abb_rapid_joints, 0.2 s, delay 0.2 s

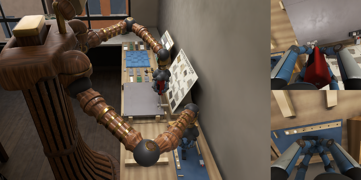R joints 59 73 -99 101 72 -84 21, 657 -328 69, 0 0 -100, 92 40 0, 5, tips 0 -12 178, 12 -1 178, 1 13 177, -11 0 178. L joints 35 98 -102 110 93 -77 7, 623 92 214, 0 1 -100, -40 92 2, 35, tips 0 29 176, 27 -2 175, -2 -25 176, -28 1 176. Torso joints 403. Base. Camera 181 -1121 1097, 17 80 -57, 98 -21 -1
T_ROB_R: MoveAbsJ [59.3,73.2,-99.1,101.4,71.6,-84.5,20.6], vmax, fine, tool0;
T_ROB_R: g_MoveTo 5.2;
T_ROB_R: Set_thumb [0.0,-12.0,178.4];
T_ROB_R: Set_index [12.5,-0.7,178.0];
T_ROB_R: Set_middle [1.1,12.9,177.4];
T_ROB_R: Set_ring [-11.4,-0.1,177.6];
T_ROB_L: MoveAbsJ [35.0,97.6,-101.6,109.7,93.3,-77.4,6.9], vmax, fine, tool0;
T_ROB_L: g_MoveTo 34.9;
T_ROB_L: Set_thumb [0.0,29.3,175.6];
T_ROB_L: Set_index [26.7,-1.9,175.5];
T_ROB_L: Set_middle [-1.7,-25.2,175.7];
T_ROB_L: Set_ring [-27.8,1.0,175.9];
Set_torso [402.6];
Set_base [0.0,0.0,0.0];

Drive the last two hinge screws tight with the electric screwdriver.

T_ROB_R: MoveAbsJ [59.2,73.3,-98.9,101.3,71.8,-84.6,20.5], vmax, fine, tool0;
T_ROB_R: g_MoveTo 0.0;
T_ROB_R: Set_thumb [0.0,-9.4,177.1];
T_ROB_R: Set_index [10.2,-0.9,176.0];
T_ROB_R: Set_middle [0.8,10.8,175.9];
T_ROB_R: Set_ring [-8.7,-1.3,176.1];
T_ROB_L: MoveAbsJ [34.9,97.1,-102.6,109.5,92.6,-76.7,6.9], vmax, fine, tool0;
T_ROB_L: g_MoveTo 19.9;
T_ROB_L: Set_thumb [0.0,7.7,163.8];
T_ROB_L: Set_index [-6.8,-0.6,154.3];
T_ROB_L: Set_middle [0.5,7.8,154.7];
T_ROB_L: Set_ring [5.5,0.5,155.0];
Set_torso [400.4];
Set_base [0.1,0.1,0.0];
